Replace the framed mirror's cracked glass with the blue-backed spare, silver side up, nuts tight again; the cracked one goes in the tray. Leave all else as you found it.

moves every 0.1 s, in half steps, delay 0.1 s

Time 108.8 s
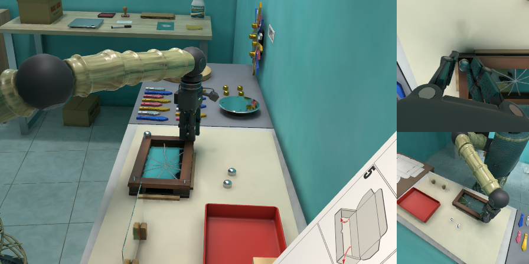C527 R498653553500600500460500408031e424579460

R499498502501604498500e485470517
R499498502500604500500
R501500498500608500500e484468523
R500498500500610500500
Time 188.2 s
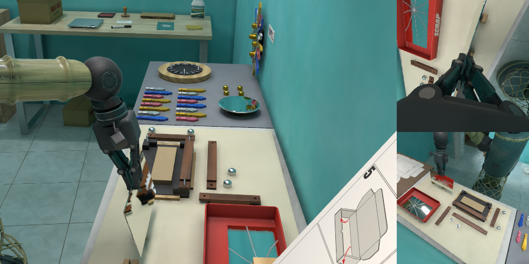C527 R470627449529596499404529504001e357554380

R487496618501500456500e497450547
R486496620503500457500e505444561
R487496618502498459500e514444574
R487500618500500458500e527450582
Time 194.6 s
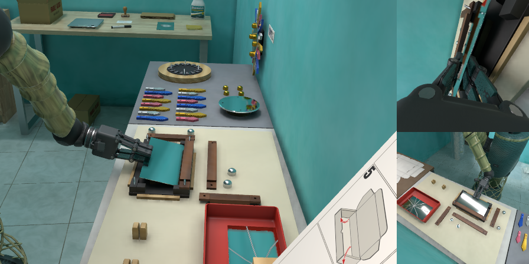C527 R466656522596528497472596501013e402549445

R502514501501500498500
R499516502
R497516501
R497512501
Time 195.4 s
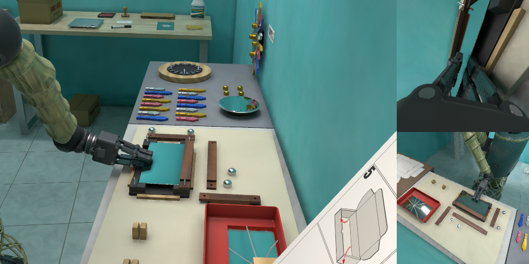C527 R466661522596527497473596501013e405552447

R461494502
R461492502500500500514
R464478502500500507500
R464460502500500519500e451458461
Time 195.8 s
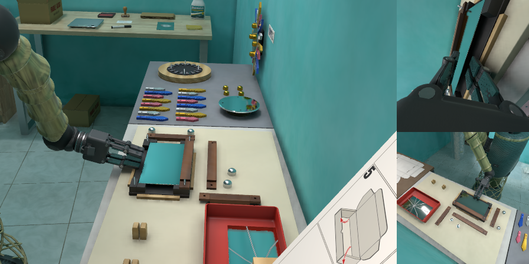C527 R458660522596528497472596501027e404550448

R474458501499500518500e452462459
R487480502499500509500e476480481
R499498502501500503500
hold
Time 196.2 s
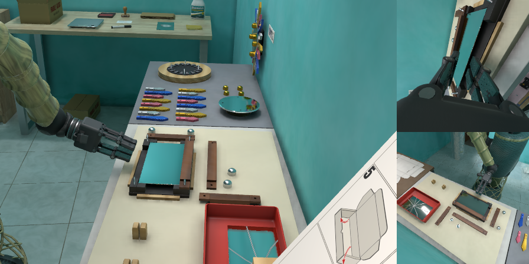C527 R454654523593537497463593501027e396543442

hold
hold
hold
hold
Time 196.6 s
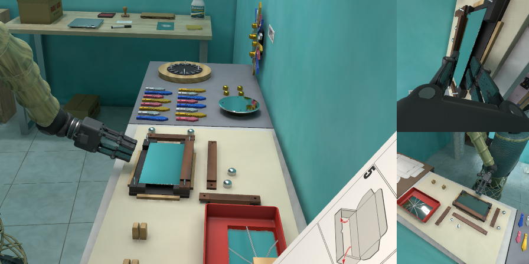C527 R454653523593537497463593501027e396543442

R527482498500500523505
R556468496501500545511
R581472493501500552500e463484445
R599492495501500552506e493506465
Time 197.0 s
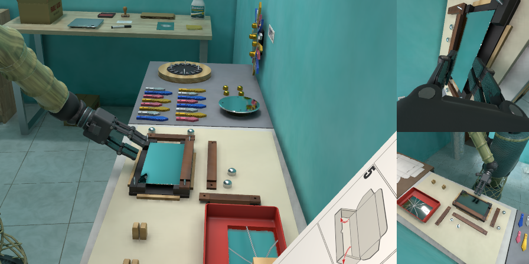C527 R462649522583555497445583501038e390540436

R610500496504500551500e517522484
R606500494503498549500e537540490
R605498493502498550500e559562491
R607502493501500552500e574582501
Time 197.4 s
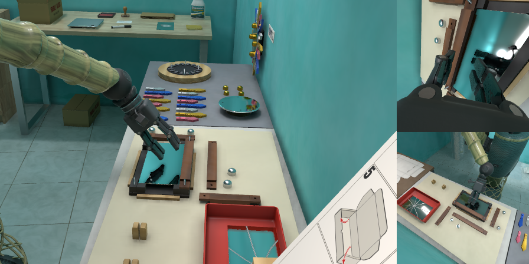C527 R485649521556583498417556502044e393545431

R603504492501500548500e580588515
R595502494501498545500e578586533
R585508495501500545500e577588551
R570526496501500548500
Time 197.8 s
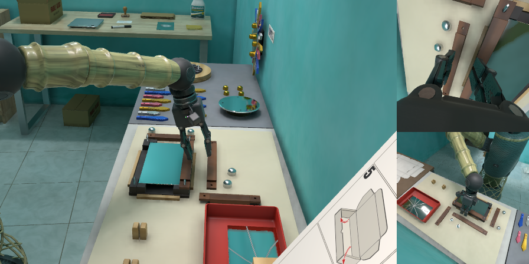C527 R508649519521598499402521502044e410563435

R546526497502500536500
R519512500500500516500
hold
hold
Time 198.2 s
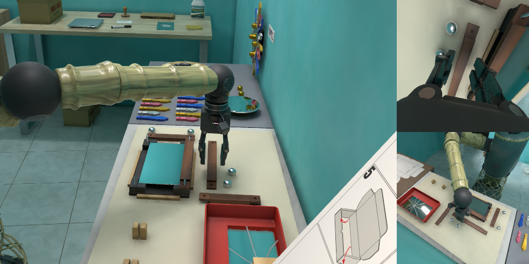C527 R516654518499600500400499503044e421578445

hold
hold
hold
hold
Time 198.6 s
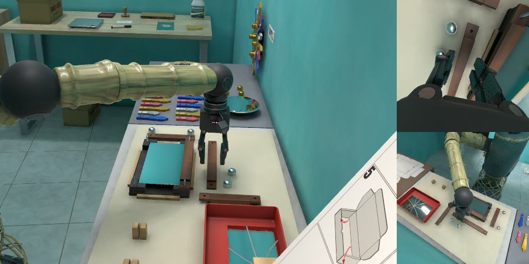C527 R516653519500600500400500503044e421578445

R500504500
R500518500
R499534502
R500540500
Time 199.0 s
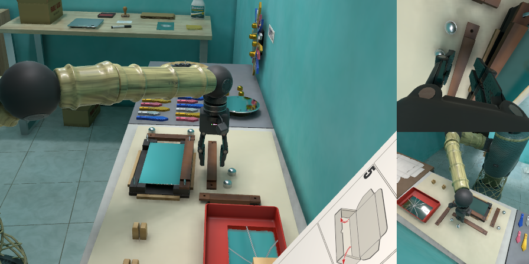C527 R516655519500600500400500503044e422578445

R500536500
R500526500
R500516500
R500508500
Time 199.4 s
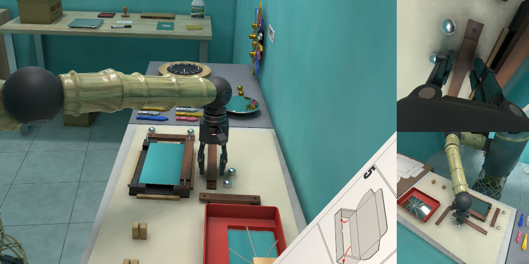C527 R516663519500600500400500503044e423581445

R499502502501500498500
hold
R500498500500500500478
hold
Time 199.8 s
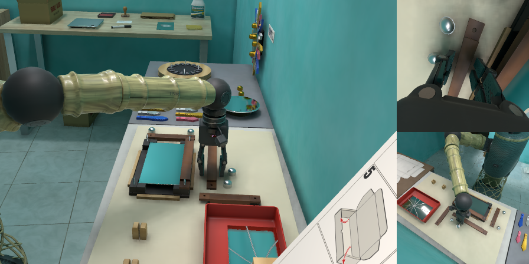C527 R516664519500600500400500503044e423581445

hold
hold
hold
hold
R500480500e498498496
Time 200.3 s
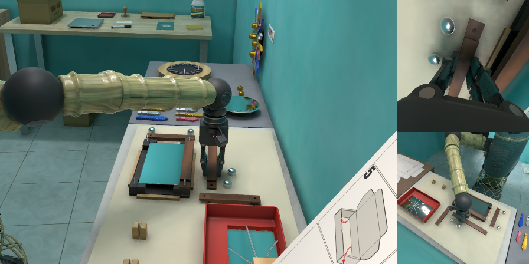C527 R516664519500600500400500503027e423581445

R496458500e492486493
R475438494e481466481
R452430487e468452464
R429442478e456448445
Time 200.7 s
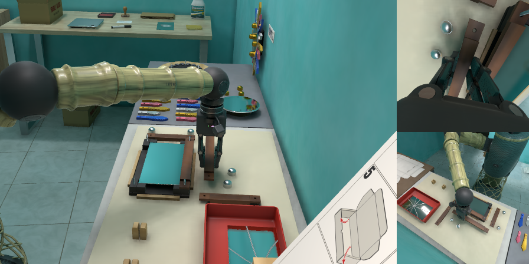C527 R512654518500600500400500503027e421577443

R412462472e452452433
R404482470e449460429
R404494470e451468430
R404502470e452472433
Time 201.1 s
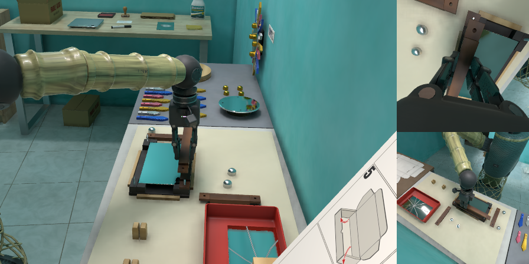C527 R493647512501600500400501503027e410566429

R405502471e453476439
R420500475e460482450
R440500483e471488464
R468502490
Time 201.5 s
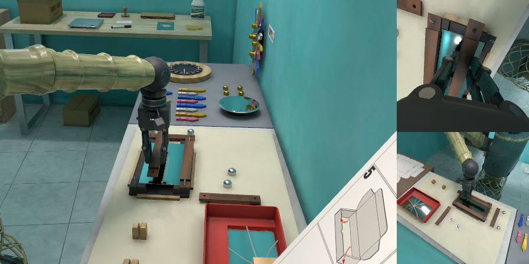C527 R476647506501600500400501503027e400561416

hold
hold
R501500503
hold
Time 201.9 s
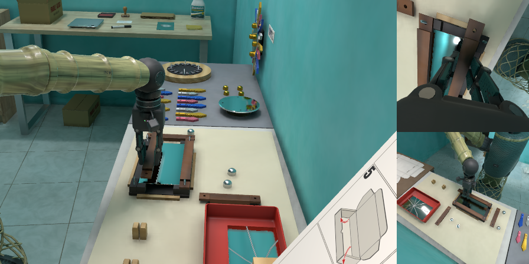C527 R472647505500600500400500503027e398560414

hold
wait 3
R482498506
R466500514
R459502517
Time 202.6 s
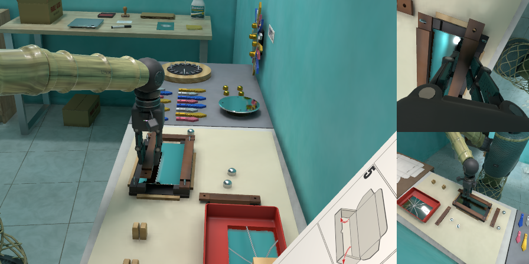C527 R471647505500600500400500503027e397560414

R463506515
R476508509
R492510502e503508495
R500512500
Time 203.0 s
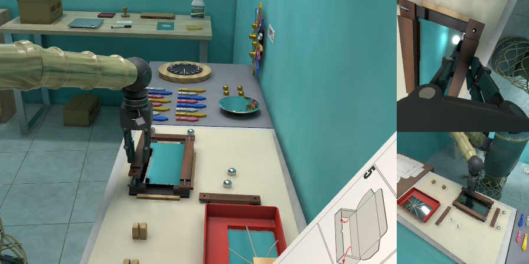C527 R463648508500600500400500503027e396557414

R502512501
R499510502
R499510502
R500508500
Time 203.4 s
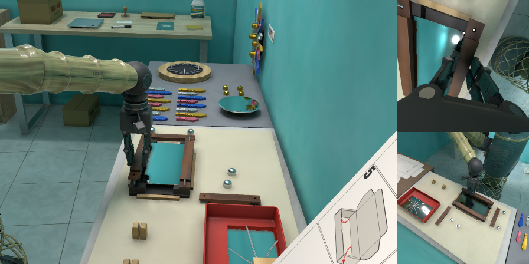C527 R463651508500600500400500503027e397559414

hold
hold
hold
R500506500
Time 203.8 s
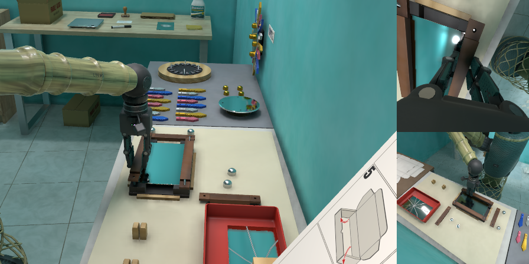C527 R463652508500600500400500503027e397559414

R500514500
R499518502
R499516502
R498512499
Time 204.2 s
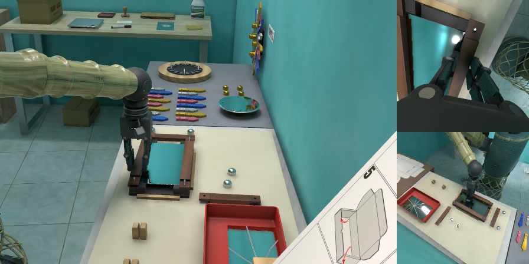C527 R463655508500600500400500503027e398560414

R498508499
R499504502
hold
hold
R500500500
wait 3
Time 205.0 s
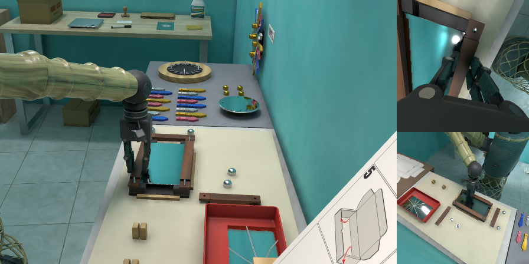C527 R463657508500600500400500503027e398560414

R500500500500500500516
hold
hold
hold
R499494502
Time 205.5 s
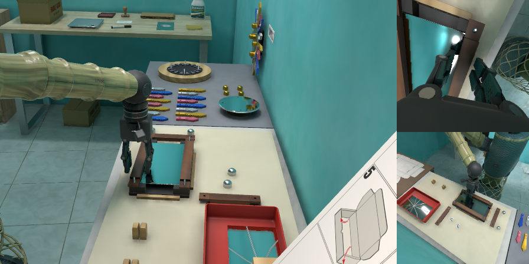C527 R463657508500600500400500503043e398560414

R499478502
R499462502
R499448502
R503448511500510500500e489482507
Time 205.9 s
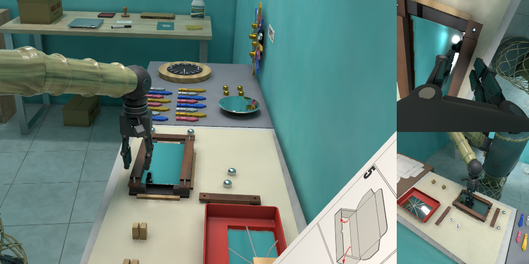C527 R463652508500600500400500503043e397558414

R510470534500536500500e502478536
R518494563500560500500e516472570
R527500591500568500500e526470600
R532500606500568500500e527472617
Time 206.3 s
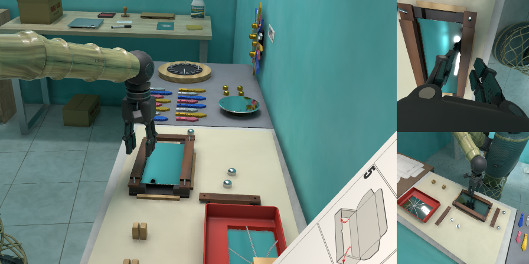C527 R465645513500600500402500521043e397553422

R532500609500568500500e524478622
R534498610501568498500e520484622
R533498611501568498500e517490623
R533500611501566498500e514496623
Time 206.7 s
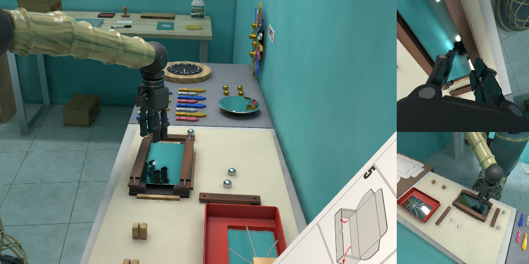C527 R472645536499600499427500568043e403548449

R533500611501568498500e510502623
R531512603501568498500
R526540581503568499500
R518552555503558499500
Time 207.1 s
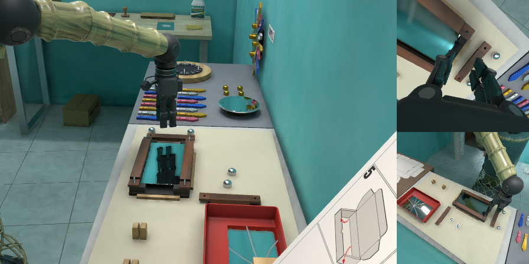C527 R480646563500600499476501597043e405549477

R508534526501530498500
R501508505
hold
hold
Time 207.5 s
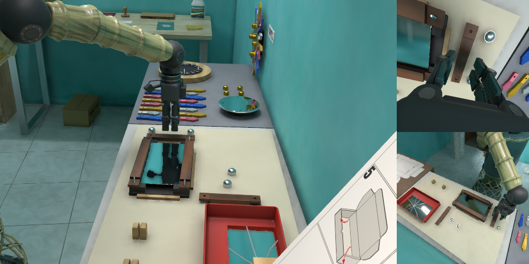C527 R482653571500600500503500600043e406552487

hold
hold
hold
hold
R500520500
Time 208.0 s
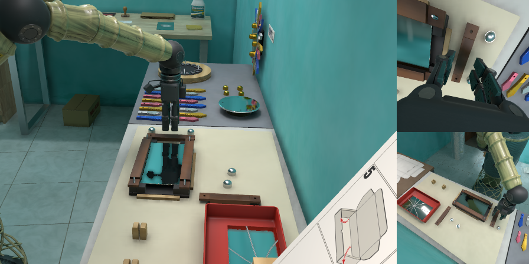C527 R482653570500600500502500600043e406551487

R500538500e513516501
R500544500e514520499
R500536500
R499524502
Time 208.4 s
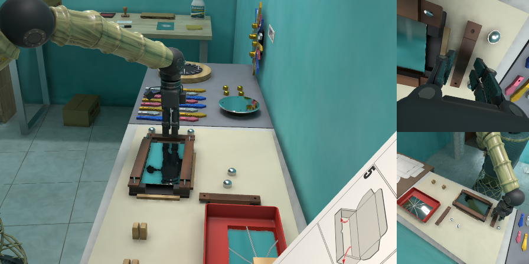C527 R482660570500600500502500600043e408554487

R499516502
hold
hold
R498500499500500500479
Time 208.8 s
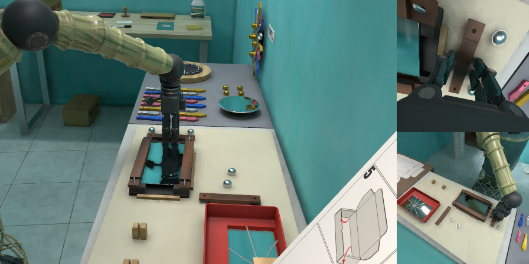C527 R482664570500600500502500600043e409556488

hold
R500500500
hold
hold
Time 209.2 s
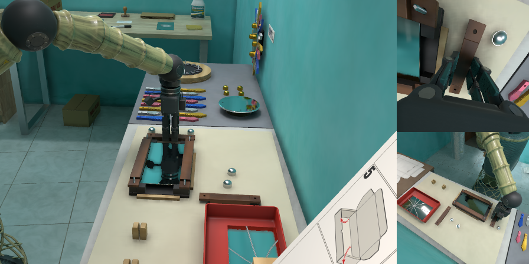C527 R482664570500600500502500600027e409556488

hold
R499480502
R499458497
R492438479
R485430458e474460454
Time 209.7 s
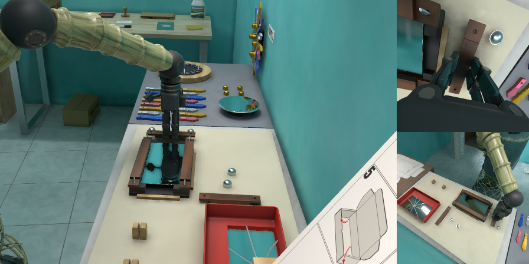C527 R482660570500600500502500600027e408554487

R483442447
R485462451
R492482471
hold
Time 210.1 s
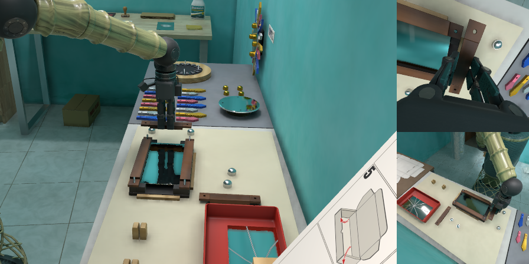C527 R479648560501600500502500600027e402546477

hold
hold
hold
hold
hold
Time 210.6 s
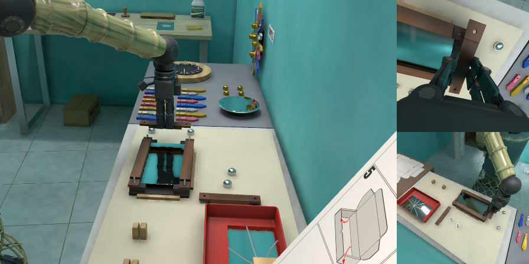C527 R479647559500600500502500600027e402545477

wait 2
R505500489
R512502477
R515510472
R513518475
